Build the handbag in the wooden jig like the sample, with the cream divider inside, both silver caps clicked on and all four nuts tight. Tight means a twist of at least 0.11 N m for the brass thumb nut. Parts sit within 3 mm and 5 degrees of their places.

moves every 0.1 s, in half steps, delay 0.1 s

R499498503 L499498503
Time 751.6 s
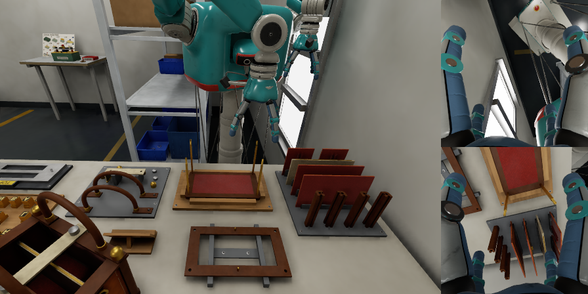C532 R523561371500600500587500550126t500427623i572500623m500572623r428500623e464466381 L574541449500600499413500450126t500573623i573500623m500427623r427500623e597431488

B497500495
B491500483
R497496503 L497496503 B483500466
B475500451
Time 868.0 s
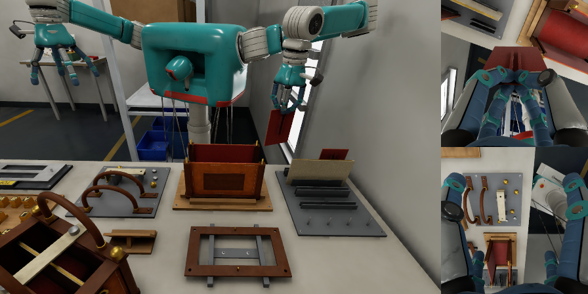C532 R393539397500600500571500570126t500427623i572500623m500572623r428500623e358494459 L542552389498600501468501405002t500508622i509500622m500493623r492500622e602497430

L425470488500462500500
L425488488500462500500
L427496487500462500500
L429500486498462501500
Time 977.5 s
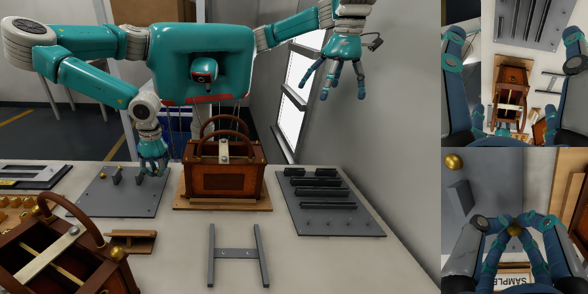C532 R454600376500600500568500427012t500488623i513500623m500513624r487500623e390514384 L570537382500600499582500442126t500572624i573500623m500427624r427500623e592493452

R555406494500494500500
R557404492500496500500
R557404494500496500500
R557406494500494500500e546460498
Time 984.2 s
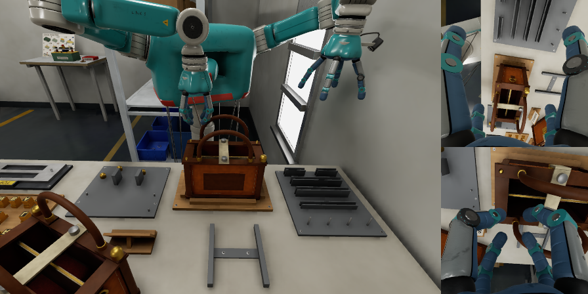C532 R482560379500600499578500437032t500477623i522500623m500523623r478500623e412498382 L570537382500600499582500442126t500572624i573500623m500427624r427500623e592494452

R421560523501494502500
R421568523e433524510
R422570525500496500500e433522514
R422568525500494500500
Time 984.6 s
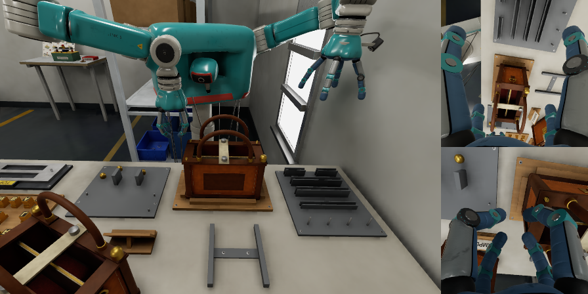C532 R464574384499600499580500439032t500477623i522500623m500523623r478500623e396502383 L570538382500600499582500442126t500572624i573500623m500427624r427500623e592494452

R422568525500494500500
R422568525500496500500
R421566523500496500500
R421568523500496500500
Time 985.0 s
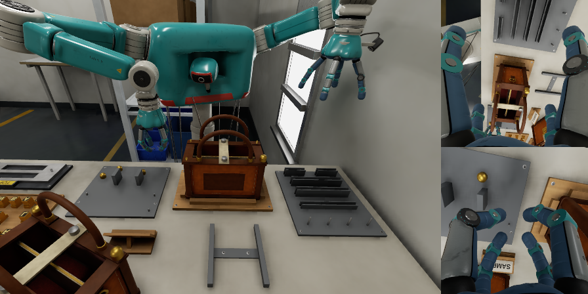C532 R447590389499600499582500443032t500477623i522500623m500523623r478500623e382509388 L570538382500600499582500442126t500572624i573500623m500427624r427500623e592493452

R427568523500496500500
R445570518
R466570511500498500500
R485554506
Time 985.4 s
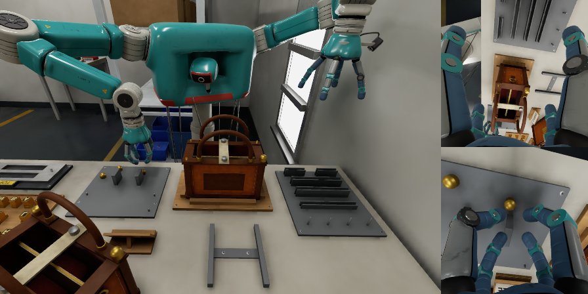C532 R433606393500600499583500445032t500477623i522500623m500523623r478500623e371515394 L570537382500600499582500442126t500572624i573500623m500427624r427500623e592493452

R496534501e510518492
R500514500e508504493
hold
R500498500500500500500
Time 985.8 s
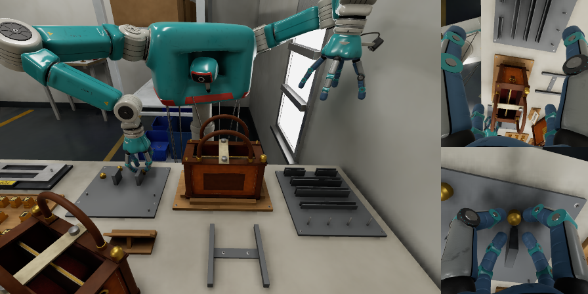C532 R432613394500600500584500445032t500477623i522500623m500523623r478500623e372519393 L570537382500600499582500442126t500572624i573500623m500427624r427500623e592493452

hold
hold
R499506503
R499516503
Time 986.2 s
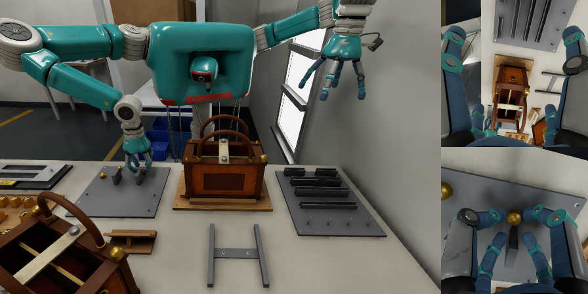C532 R432614393500600500584500445032t500477623i522500623m500523623r478500623e372519393 L570538382500600499582500442126t500572624i573500623m500427624r427500623e592493452

R499522503501500502500
R501520502
R500512500
hold
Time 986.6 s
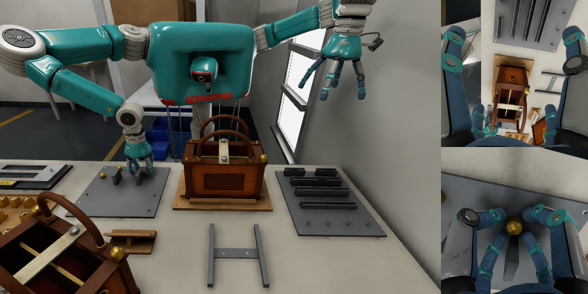C532 R432619393499600500584501445032t500477623i522500623m500523623r478500623e374523392 L570538382500600499582500442126t500572624i573500623m500427624r427500623e592493452

hold
Rt500504500i496500500m500496500r504500500
Rt500505500m500495500
Ri495500500r504500500
Rt500505500i495500500m500495500r505500500
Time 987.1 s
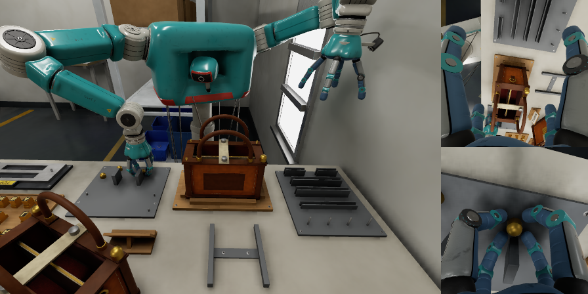C532 R432619394499600500584501445027t500480623i520500623m500520623r480500623e373523392 L570538382500600499582500442126t500572624i573500623m500427624r427500623e592493452

Rt500505500i495500500m500495500r505500500
Ri495500500m500495500r505500500
Rt500505500i495500500m500495500r505500500
Rt500501500i495500500m500497500r505500500
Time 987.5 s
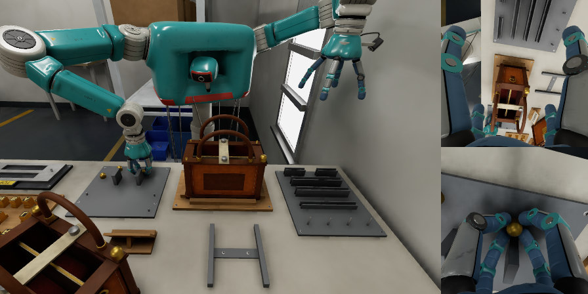C532 R432619394499600500584501445016t500486623i515500623m500515623r484500623e373523392 L570538382500600499582500442126t500572624i573500623m500427624r427500623e592493452

Rt500501499i498500499m500498499r502500499
Rt500505497i492500496m500491496r508500496
Rt500510495i486500492m500485492r514500492
Rt500512494i484500490m500483490r517500490
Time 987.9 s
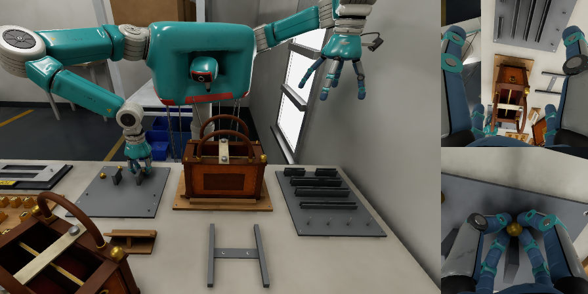C532 R432619394499600500584501445014t500486623i513500623m500514623r486500623e373523392 L570538382500600499582500442126t500572624i573500623m500427624r427500623e592493452

R499494503i484500491
R499484503
R500470500
R500452500
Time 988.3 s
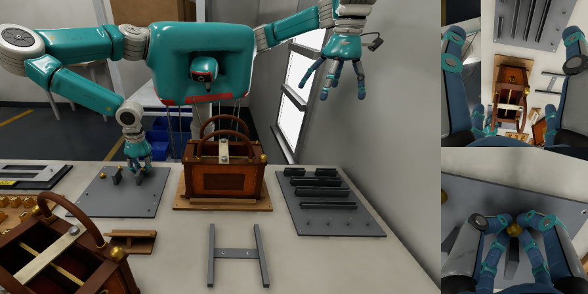C532 R432617394499600500584501445012t500487623i513500623m500513623r487500623e373522392 L570538382500600499582500442126t500572624i573500623m500427624r427500623e592493452

R504438500
R518430502
R532428501
R553428499
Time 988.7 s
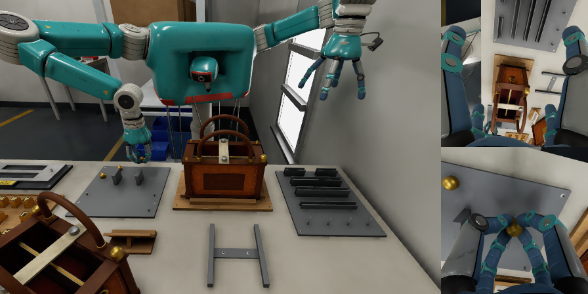C532 R436601393499600500584501445012t500487623i513500623m500513623r487500623e372514393 L570537382500600499582500442126t500572624i573500623m500427624r427500623e592493452

R570426497e553472471
R576424497e557468470
R577426499e562466472
R575426500499500498500e562468477
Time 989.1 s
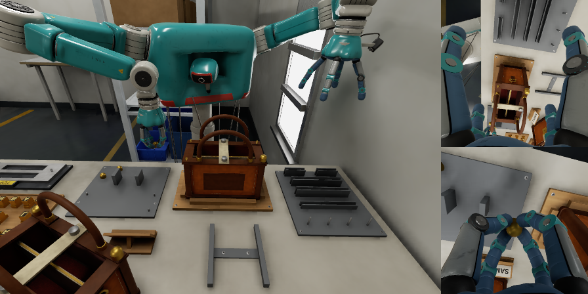C532 R450587393499600500584501445012t500487623i513500623m500513623r487500623e381509389 L570538382500600499582500442126t500572624i573500623m500427624r427500623e592494452

R574426498
R576426497
R577426499
R577426499
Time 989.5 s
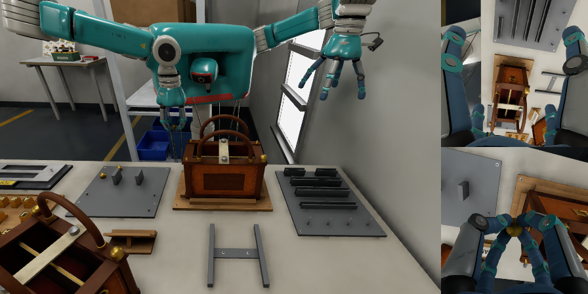C532 R467571392499600500584500445012t500487623i513500623m500513623r487500623e395502384 L570537382500600499582500442126t500572624i573500623m500427624r427500623e592493452

R577428499
R578434498
R583446499
R587464498e584484503
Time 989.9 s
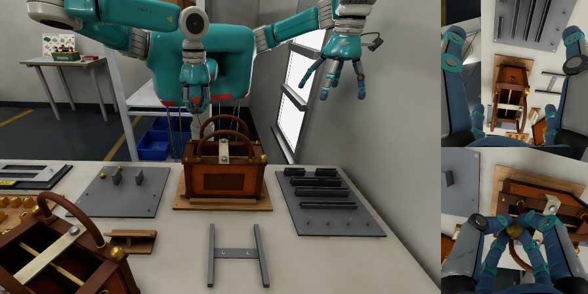C532 R487555391499600500584500445012t500487623i513500623m500513623r487500623e416495382 L570538382500600499582500442126t500572624i573500623m500427624r427500623e592494452

R591482498e588492506
R597492498e593502510
R599498497e597508515
R591502498
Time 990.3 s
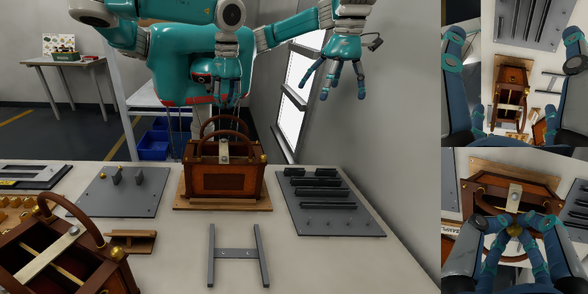C532 R509553390499600500584501445012t500487623i513500623m500513623r487500623e437494385 L570538382500600499582500442126t500572624i573500623m500427624r427500623e592494452

R577508499
R566518499
R558530500
R543544501
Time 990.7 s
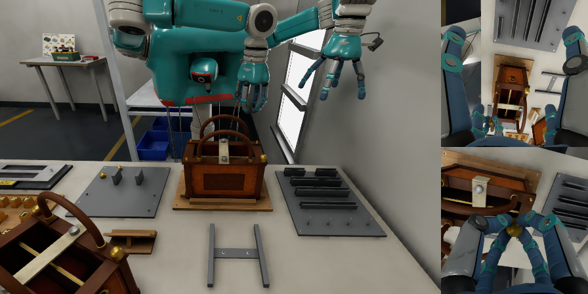C532 R523557389499600500584501445012t500487623i513500623m500513623r487500623e449498388 L570538382500600499582500442126t500572624i573500623m500427624r427500623e592493452

R528554500
R517566500
R513570501e518538502
R507554502e509528501
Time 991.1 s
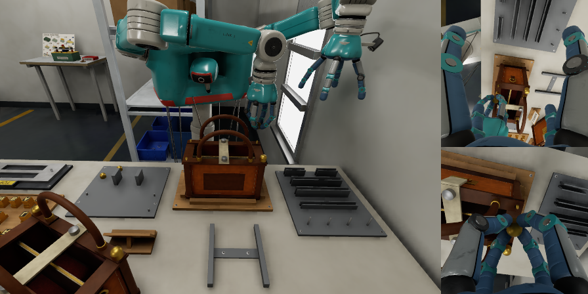C532 R529571389499600500584500445012t500487623i513500623m500513623r487500623e457506389 L570538382500600499582500442126t500572624i573500623m500427624r427500623e592493452

R503532501e506520500
R501514502e504510500
Re503500501
R499496503
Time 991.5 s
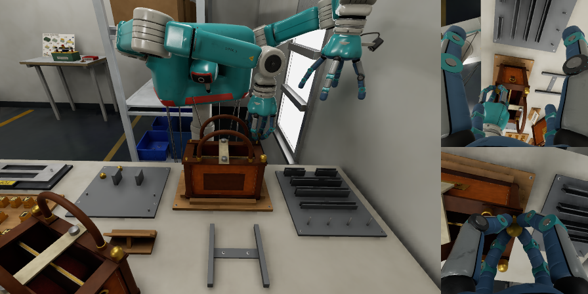C532 R530577389500600499584500445012t500487623i513500623m500513623r487500623e459510390 L570538382500600499582500442126t500572624i573500623m500427624r427500623e592493452

hold
hold
hold
R499504503
R499510503
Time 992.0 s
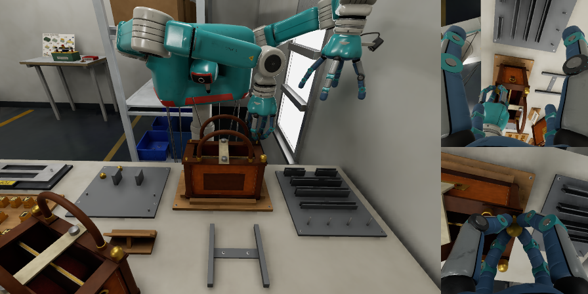C532 R530577389500600499584500445012t500487623i513500623m500513623r487500623e459510390 L570537382500600499582500442126t500572624i573500623m500427624r427500623e592494452

R499514503
R501514502499502498500t500511494i485499492m499485492r516499491
R501508502499514498500
R498500501500526500500
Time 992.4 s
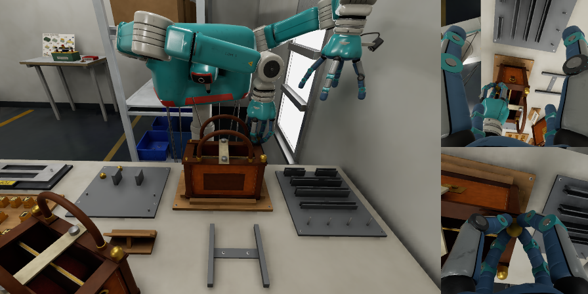C532 R530581389500600499583499444012t500487623i512500623m500513623r487500623e459512389 L570538382500600499582500442126t500572624i573500623m500427624r427500623e592494452

R501500502500526500500
R501500502500522500500
R501498502500514500500
hold
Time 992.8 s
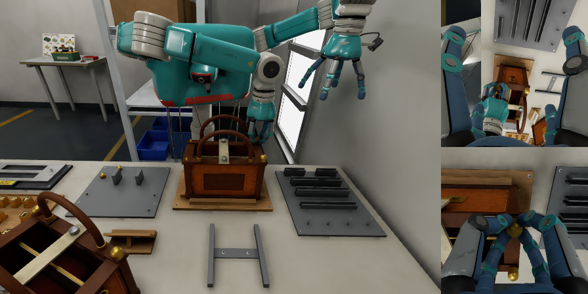C532 R530581389500600499571499430012t500487623i513500623m500513623r487500623e459512389 L570537382500600499582500442126t500572624i573500623m500427624r427500623e592494452

hold
Rt500508496i489499494m499488494r512499494
Rt500503498i496500498m500496498r504500498
Rt500499500i501500500m500501500r499500500
Rt500498500i502500500m500502500r498500500
R498500501t500497500i503500500m500503500r497500500
Rt500496500i504500500m500504500r496500500
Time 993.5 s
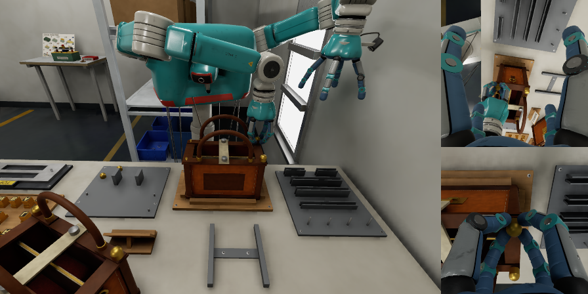C532 R530581389500600499571499429016t500485623i514500623m500515623r485500623e459512390 L570538382500600499582500442126t500572624i573500623m500427624r427500623e592494452

Rt500495500i505500500m500505500r495500500
Rr497500500
Rr498500500
hold
R501494502i501500500
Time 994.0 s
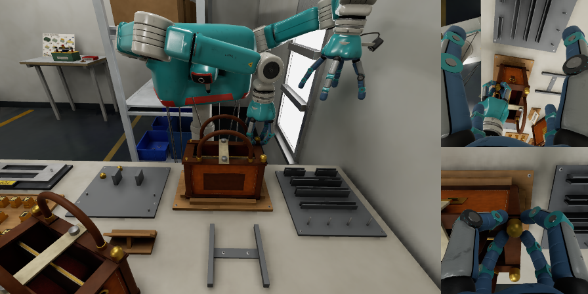C532 R530581389500600499571500429026t500480623i519500623m500520623r480500623e459512389 L570538382500600499582500442126t500572624i573500623m500427624r427500623e592494452

R501484502
R499470503t500497500i503500500m500503500r497500500
R496450501498500501500
R494434502t500498500e491456504
